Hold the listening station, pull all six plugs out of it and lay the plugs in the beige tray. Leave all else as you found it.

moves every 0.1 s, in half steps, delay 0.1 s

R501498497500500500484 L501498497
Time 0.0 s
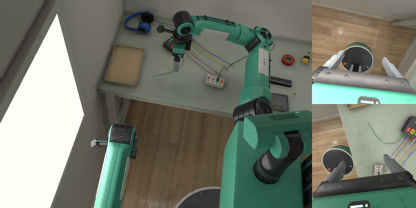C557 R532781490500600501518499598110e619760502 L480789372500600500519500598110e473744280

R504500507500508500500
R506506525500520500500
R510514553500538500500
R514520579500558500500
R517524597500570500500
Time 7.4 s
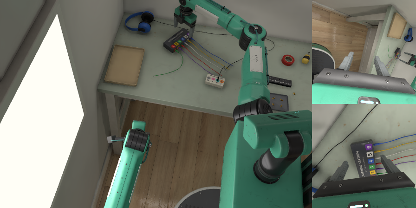C557 R545816570500600500572500431094e612758504 L491795409500580560512440579060e473767286

R503532497
R501524497
R501510497
hold
hold
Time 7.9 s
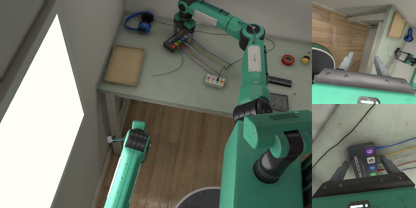C557 R545825570500600500572500431094e611757504 L491795409500580560512440579060e473767286

R503498497500500500460
R503498497500500500460
R501496497502500499460
R501498497502500499490
R501498497500500500490
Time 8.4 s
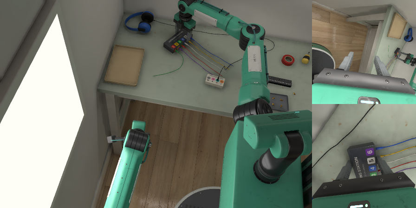C557 R545824570500600500572500431070e611757504 L491795409500580560512440579060e473767286

R501498497500500500490
hold
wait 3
R501486496
R501474496
R501466496
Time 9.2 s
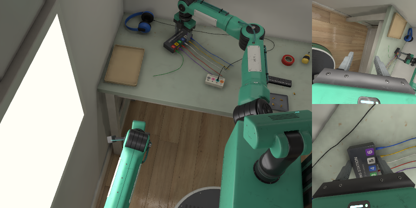C557 R545824570501600500572499431070e611757504 L491795409500580560512440579060e473767286

R501464497
R501476497
hold
hold
R491490484500490500500 L507500515508500500500
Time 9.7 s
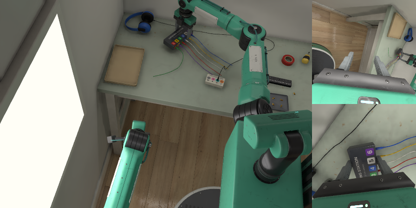C557 R545818570501600500572500431070e612757504 L491795409500580560512440579060e473767286

R478484469500480500500 L513502534518498499500
R461476454499468503500 L520506559531496499500
R448470441499456503500 L529510579543496497500
R445468435500452500500 L533512592551498495500
R442468434500452500500 L534510596555498494500
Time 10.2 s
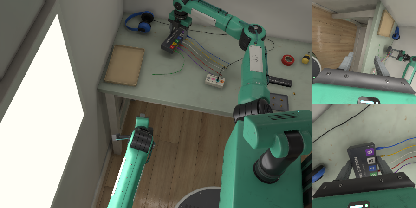C557 R537814561500600501587500450070e612757504 L495797422500565576509424565060e475778290

R442468434498452501500 L534508596555496496500
R446470433498452501500 L536508596555496496500
R450470432498452501500 L535508592553498494500
R451472429498450501500 L531506580548498493500
R454474424498450501500 L525504559539498496500e580580551
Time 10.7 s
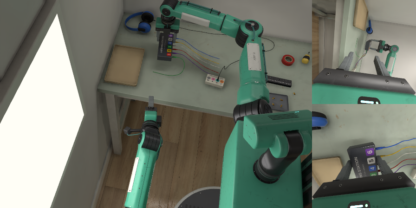C557 R521807543500600501600500495070e606752505 L505800449502521598502402521060e491810305

R461476420500450500500 L516504537527500498500e562556537
R466478416500448500500 L507502517e534528521
R470482415498448501500 L503498503504498501500e511508509
R475484413498448501500 Le501500504
R483488411498450501500
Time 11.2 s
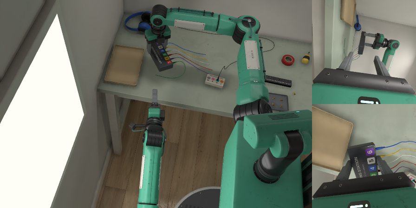C557 R509802522500600501590500543070e602747505 L508801458501500600500400500060e504822313

R487490410498450501500
R489490409499450498500
R489490409499450498500
R489492409498450501500
R491492411498450501500
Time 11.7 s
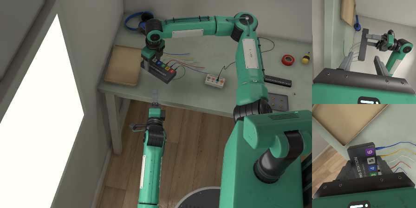C557 R505801497501600501559499581070e598742504 L508801459501500600500400500060e505823313

R492490414500452500500
R493492431500462500500e472482496
R497494451498476501500
R501496475498488501500
hold
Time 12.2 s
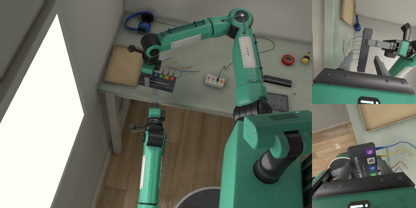C557 R502800477500600500524500597070e592737503 L508801458501500600500400500060e505823313

hold
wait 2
L501496496
R499498498501500497500 L503496495
L503496497
R501496497
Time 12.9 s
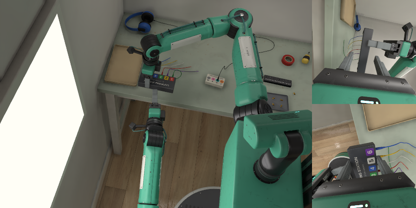C557 R502800476500600500522500598070e591737503 L508801458501500600500400500060e505823313

hold
hold
hold
R501496497500500500500 Le483484499
Le474474498
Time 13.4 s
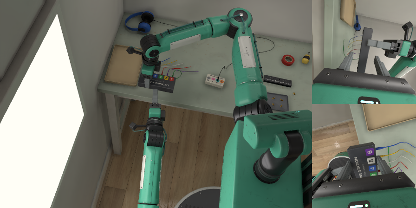C557 R502800476501600500522499598070e591737503 L508801458501500600500400500060e505823313

Le476474497
L503496503
L503496518
L507496536
L508496548
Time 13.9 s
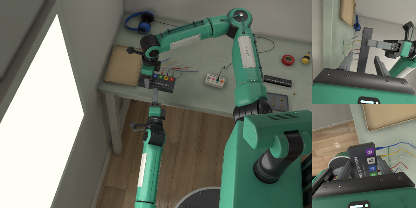C557 R502800476501600500522500598070e591737503 L508801460501500600500400500060e501818314

L506496553499498498500
L501496552
L501498550
L502498541
L503496529
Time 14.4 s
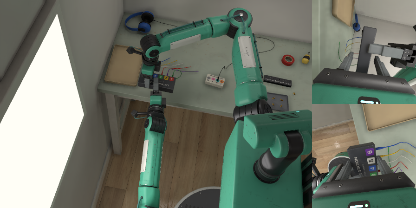C557 R502800477501600500522500598070e591737503 L509800475501500600499400500060e505814328

L500496513
hold
hold
L503498497501500502460
L503498497501500502460
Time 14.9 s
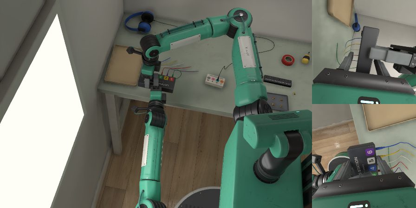C557 R502800476501600500522500598070e591737503 L509800479500500600499400500060e506812332

L501498497502500499460
L501496497502500499470
hold
R503496497498500501500
hold
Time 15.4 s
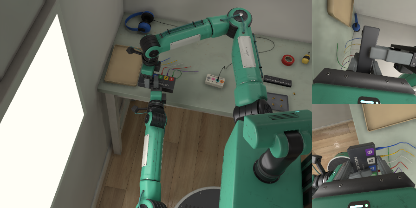C557 R502800477501600501522499598070e591736503 L509801479500500600500400500030e506812332

hold
R501498497500500500518
hold
hold
L503496497500500500500
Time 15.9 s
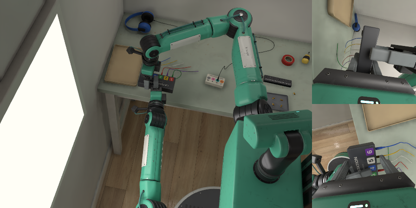C557 R502800477501600501522499598088e591736503 L509801479500500600500400500030e506812332

hold
R503482497 L501496497
R501464497
R501448504494514502500
R499440511488534502500
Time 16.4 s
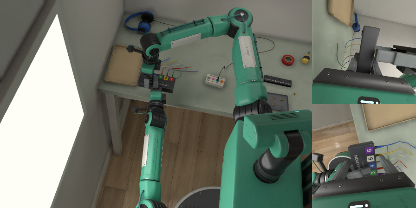C557 R502796477501600501522499597088e591736503 L509801479500500600500400500030e506812332

R497454518481556500500
R494476523474574498500
R494488527471580494500e514520504
R494490529470580490500e509520503
R494488529470580484500e507512502
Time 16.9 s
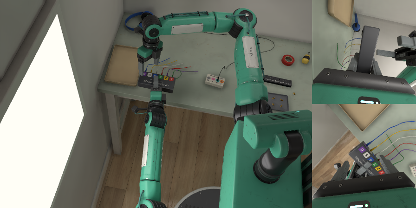C557 R500787482497598481571516569088e595738504 L509801479500500600500400500030e506812332

R494486527469580480500
R495486525468576478500
R495486525470572476500
R496488520475556479500
R498492513483536484500
